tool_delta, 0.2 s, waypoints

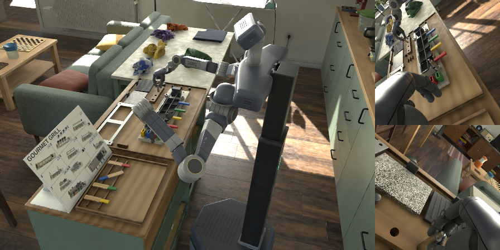R -161 1077 1977, -8 100 2, -96 -9 26, 3, tips 15 38 124, 24 59 126, 6 53 124, -10 40 60, -21 40 54. L -121 922 1227, 1 100 0, -16 0 -99, 66, tips 15 -6 125, 24 -88 126, 6 -87 125, -10 -40 66, -21 -39 59. Base. Camera 1154, 2 58 82, 100 -3 0

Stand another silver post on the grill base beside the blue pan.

R501501484500500500497t501512496i498490496m500498499r500501498l500501498 Lt500501500i500500500m500501500r500500500l500500500 B500500500
